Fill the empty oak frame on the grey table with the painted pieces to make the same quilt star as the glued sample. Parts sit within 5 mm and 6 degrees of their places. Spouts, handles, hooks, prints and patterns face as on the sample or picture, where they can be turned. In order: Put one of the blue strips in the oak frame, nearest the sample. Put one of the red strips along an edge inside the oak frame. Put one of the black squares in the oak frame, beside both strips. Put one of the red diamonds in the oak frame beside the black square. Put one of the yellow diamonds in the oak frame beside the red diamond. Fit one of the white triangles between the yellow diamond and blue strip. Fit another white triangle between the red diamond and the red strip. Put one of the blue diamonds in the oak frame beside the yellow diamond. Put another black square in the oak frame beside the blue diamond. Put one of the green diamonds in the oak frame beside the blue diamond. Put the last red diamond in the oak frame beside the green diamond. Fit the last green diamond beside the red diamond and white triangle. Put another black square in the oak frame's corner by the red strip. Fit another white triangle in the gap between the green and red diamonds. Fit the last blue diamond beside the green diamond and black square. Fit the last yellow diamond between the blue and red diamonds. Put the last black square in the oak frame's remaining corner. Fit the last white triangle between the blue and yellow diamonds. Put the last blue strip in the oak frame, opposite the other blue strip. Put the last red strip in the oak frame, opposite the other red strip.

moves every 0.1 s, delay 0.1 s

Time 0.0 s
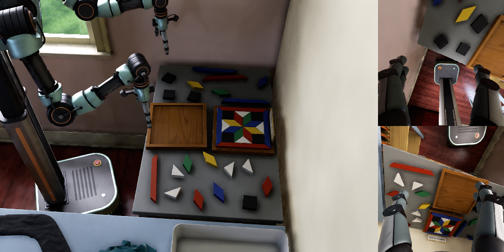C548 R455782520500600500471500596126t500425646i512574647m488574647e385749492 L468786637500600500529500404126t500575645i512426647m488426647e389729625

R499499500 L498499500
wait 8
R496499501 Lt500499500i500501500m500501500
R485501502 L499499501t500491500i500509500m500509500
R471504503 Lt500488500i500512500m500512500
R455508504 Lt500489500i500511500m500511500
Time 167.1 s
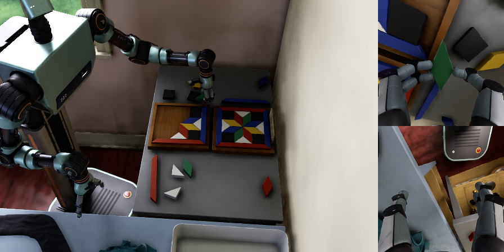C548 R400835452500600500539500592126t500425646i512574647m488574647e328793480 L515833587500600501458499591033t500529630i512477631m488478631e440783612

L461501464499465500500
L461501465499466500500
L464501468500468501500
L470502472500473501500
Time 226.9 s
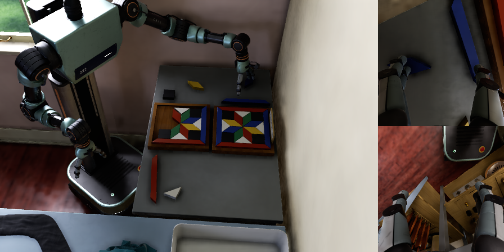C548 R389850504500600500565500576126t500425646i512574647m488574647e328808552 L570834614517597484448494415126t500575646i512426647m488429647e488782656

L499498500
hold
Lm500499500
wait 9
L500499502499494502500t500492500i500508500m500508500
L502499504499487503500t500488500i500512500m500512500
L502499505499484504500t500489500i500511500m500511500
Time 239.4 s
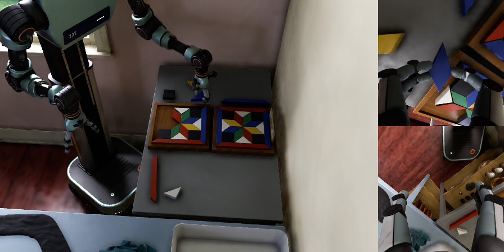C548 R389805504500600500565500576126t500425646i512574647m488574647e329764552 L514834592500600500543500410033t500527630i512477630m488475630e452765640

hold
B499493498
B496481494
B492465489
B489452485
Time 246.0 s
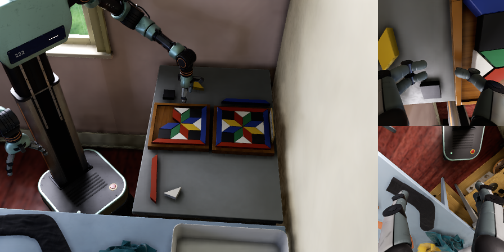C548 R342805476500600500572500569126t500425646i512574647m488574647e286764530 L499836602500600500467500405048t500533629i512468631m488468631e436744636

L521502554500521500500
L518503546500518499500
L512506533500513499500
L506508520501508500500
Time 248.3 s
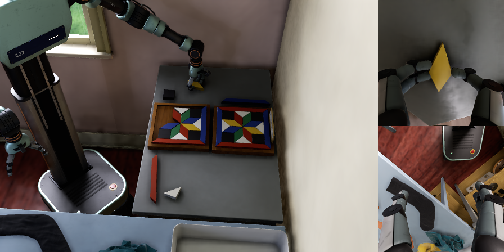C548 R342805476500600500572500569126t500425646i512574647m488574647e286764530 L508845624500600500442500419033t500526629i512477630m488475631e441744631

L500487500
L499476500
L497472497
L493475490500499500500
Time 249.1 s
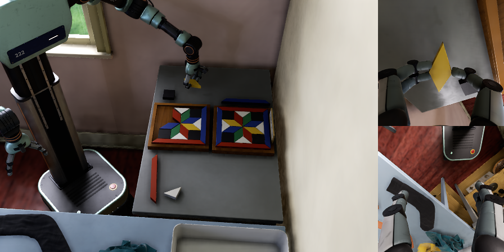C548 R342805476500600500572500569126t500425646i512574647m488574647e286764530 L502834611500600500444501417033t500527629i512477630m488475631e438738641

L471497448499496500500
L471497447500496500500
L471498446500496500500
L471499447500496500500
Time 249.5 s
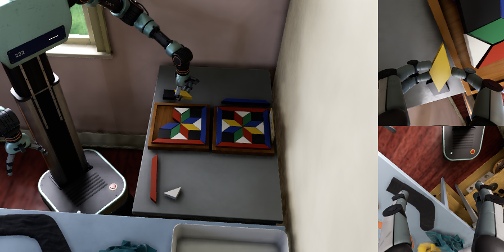C548 R342805476500600500572500569126t500425646i512574647m488574647e286764530 L489833587501600500450500413033t500527629i512477630m488475631e431747636

L471501446500496501500
L471502447500496501500
L475501453500497500500
L478501460499497500500
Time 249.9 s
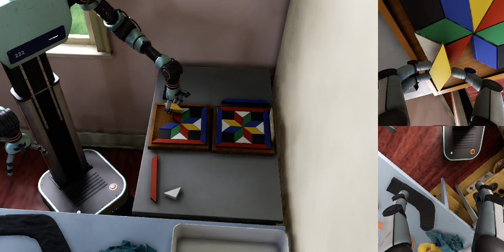C548 R342805476500600500572500569126t500425646i512574647m488574647e286764530 L479834568500600500454500411033t500527629i512477630m488475631e423759622

L484502472499498500500
L489503483500498500500
L495501492
L498500498
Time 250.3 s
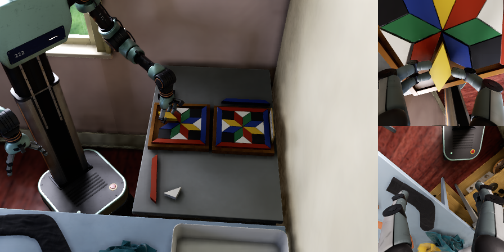C548 R342805476500600500572500569126t500425646i512574647m488574647e286764530 L474835560500600500456500410033t500527629i512477630m488475631e418763615

hold
hold
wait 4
L500499502
L501501502
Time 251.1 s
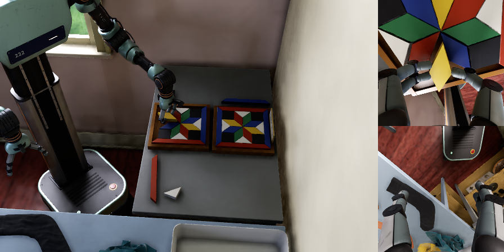C548 R342805476500600500572500569126t500425646i512574647m488574647e286764530 L474835560500600500456500410033t500527629i512477630m488475631e418763615

L500503502
L499505500
L499505500
L500505500
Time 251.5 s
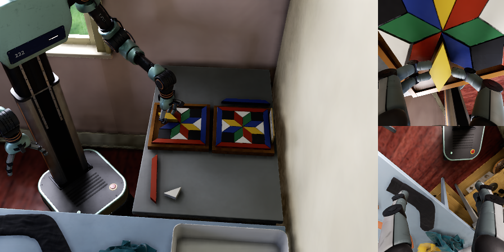C548 R342805476500600500572500569126t500425646i512574647m488574647e286764530 L475837560500600500456500410033t500527629i512477630m488475631e418763614

L499505500
L500503500
L503501499
L505499498
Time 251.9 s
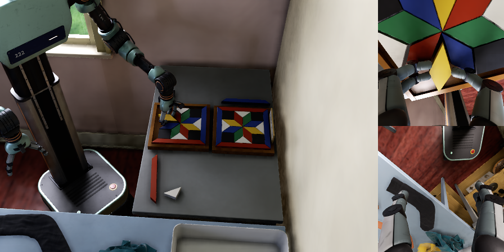C548 R342805476500600500572500569126t500425646i512574647m488574647e286764530 L475839560500600500456500410033t500527629i512477630m488475631e418764613

L505499497
L505499498
L504499498
hold
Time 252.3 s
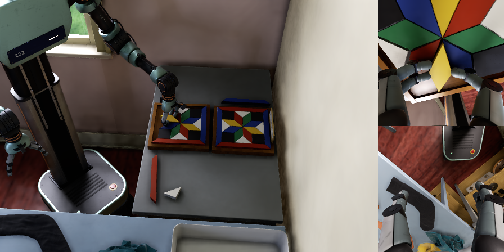C548 R342805476500600500572500569126t500425646i512574647m488574647e286764530 L477839559500600500456500410033t500527629i512477630m488475631e420763611

hold
L499499501
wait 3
L500499500t500498499i500502499m500502499
L500500500t500501500i500499500m500499500
Lt500502500i500498500m500498500
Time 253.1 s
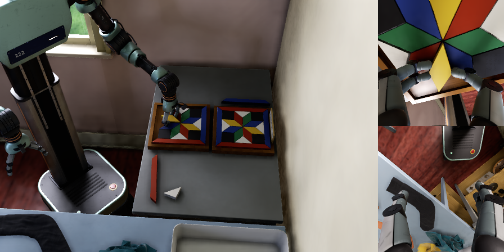C548 R342805476500600500572500569126t500425646i512574647m488574647e286764530 L478839559500600500456500410034t500527629i512477630m488475631e420763611

Lt500503500i500497500m500497500
L499499501t500504500i500496500m500496500
L499497501t500507503i500489504m500492504
L499493501t500509509i500487509m500492508
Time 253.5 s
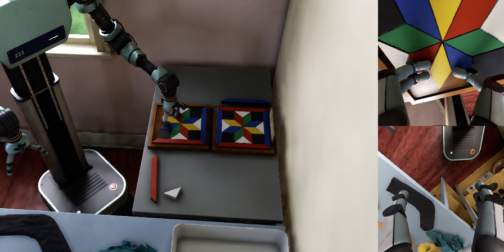C548 R342805476500600500572500569126t500425646i512574647m488574647e286764530 L478839559500600500456500410041t500530629i512474630m488471631e420763611

L499490501t500508509i500491508m500493507
L499489504500502500500i500492507m500494506
L498489510500506500500i500495504
L498491520500514500500t500502502i500498502
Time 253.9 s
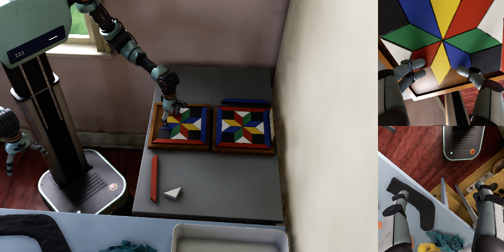C548 R342805476500600500572500569126t500425646i512574647m488574647e286764530 L478835560500600500455500411061t500539639i512461640m488462639e421762615

L496494530500521500500t500501500
L496496539500528500500
L496497546500533500500
L496498549500535500500
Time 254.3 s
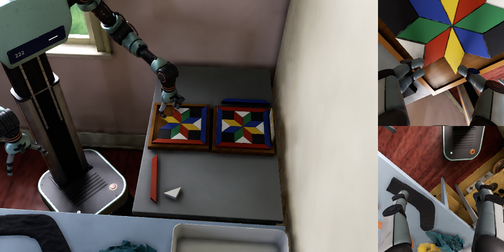C548 R342805476500600500572500569126t500425646i512574647m488574647e286764530 L477833573500600500429500430063t500541639i512460641m488460641e422756630

L495499550499536500500
L495500548499535500500
L495501548500535500500
L496503542500531500500
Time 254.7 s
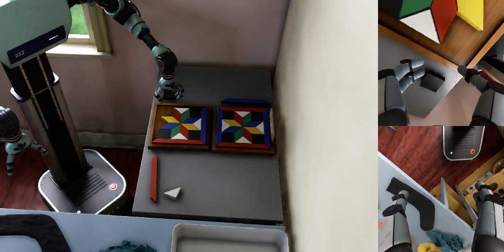C548 R342805476500600500572500569126t500425646i512574647m488574647e286764530 L475833593500600499404500473063t500540639i512460641m488460641e426740648

L497505537500527500500
L498507525500519500500
L498507516500512500500
L498505507500506500500
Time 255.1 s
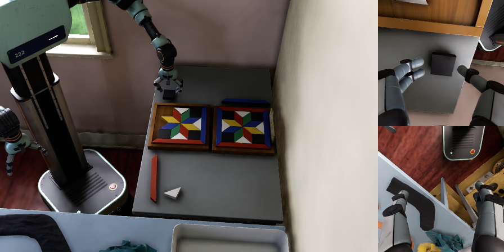C548 R342805477500600500572500569126t500425646i512574647m488574647e286764530 L475836607500600499400500508063t500540639i512460641m488460641e428733653

hold
hold
hold
hold
L498503500
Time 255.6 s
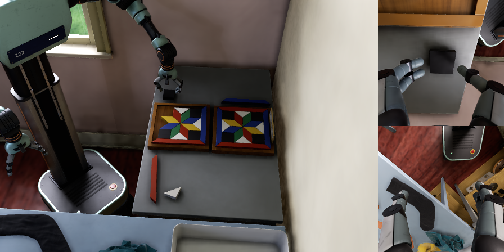C548 R342805476500600500572500569126t500425646i512574647m488574647e286764530 L474837607500600499400500510063t500540639i512460641m488460641e428733653

L498509500501500500500
L498515500
L498518499
L498513499
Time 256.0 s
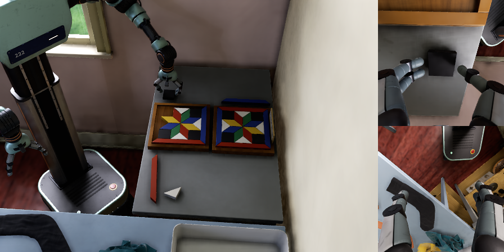C548 R342805476500600500572500569126t500425646i512574647m488574647e286764530 L474842608500600500400500510063t500540639i512460641m488460641e424739650

L499506499
L500501500
hold
hold
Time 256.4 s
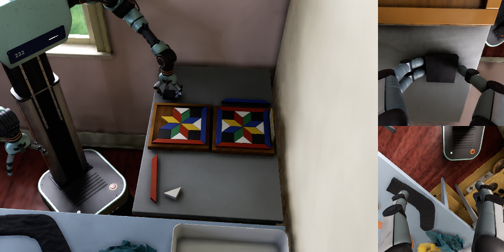C548 R342805476500600500572500569126t500425646i512574647m488574647e286764530 L474844607500600500400500510063t500540639i512460641m488460641e423741649

hold
Lt500496495i500505493m500505493
Lt500495494
Li500505493m500505493
Lt500498497i500504495m500504495
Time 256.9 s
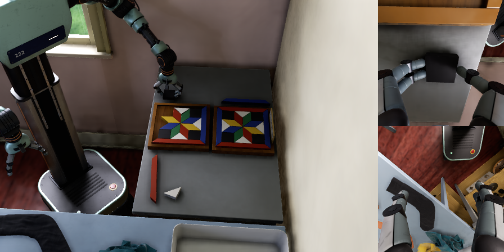C548 R342805476500600500572500569126t500425646i512574647m488574647e286764530 L474844607500600500400500510054t500536634i512465634m488465634e423741649

Lt500502504i500501500m500501500
Lt500500505i500501501m500501501
Lt500496504i500502502m500502502
Lt500493501i500505500m500505500
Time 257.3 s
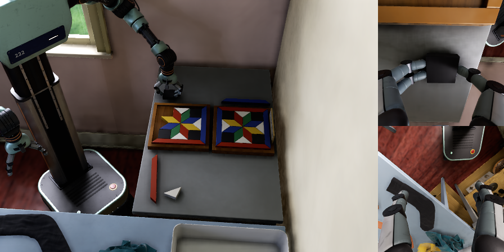C548 R342805476500600500572500569126t500425646i512574647m488574647e286764530 L474844607500600500400500510054t500537638i512466634m488466634e423741649

L499493500
L499482500t500494496i500506496m500506496
L499475497
L499475493
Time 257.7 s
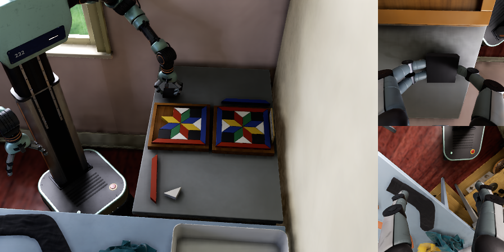C548 R342805476500600500572500569126t500425646i512574647m488574647e286764530 L474839607500600500400500510051t500537637i512468633m488468632e426735652

L498482483i500503498m500504498
L497489469500499500500t500493498i500503499m500503499
L496494456
L496497447500498500500
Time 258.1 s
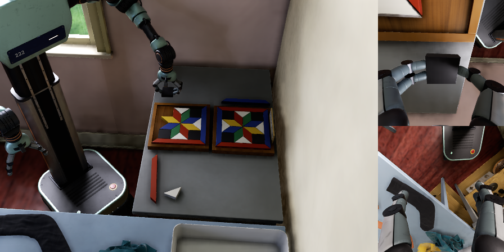C548 R342805477500600500572500569126t500425646i512574647m488574647e286764530 L473834596500600500400500509051t500537636i512468632m488468631e425740649

L496499446
L496501450500498500500
L496502462
L497502474
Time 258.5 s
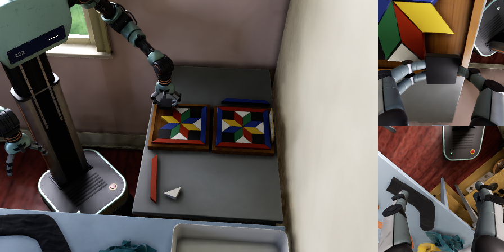C548 R342805476500600500572500569126t500425646i512574647m488574647e286764530 L472834575500600500400500506051t500537636i512468632m488468631e419756632

L498502486
hold
hold
hold
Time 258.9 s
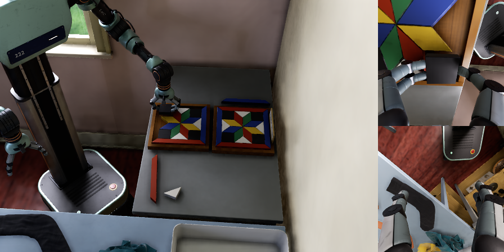C548 R342805476500600500572500569126t500425646i512574647m488574647e286764530 L471835573500600500400500506051t500537636i512468632m488468631e418758628

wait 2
L500499500
L501500501
L501501501500499498500
L499503501500499495500
